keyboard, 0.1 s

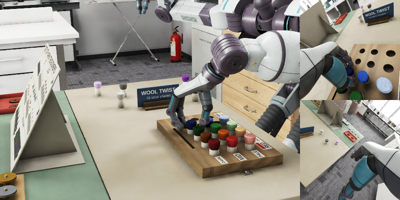R 19 210 2046, 0 100 0, -83 0 -55, 119, tips 21 -14 152, 30 130 154, 6 130 155. L 105 461 1215, 0 100 1, 89 1 -46, 39, tips 21 -28 153, 34 -88 155, 9 -88 154. Base. Camera 1366, -1 30 95, 100 4 0

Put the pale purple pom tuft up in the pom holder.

L> a1 r11 w2
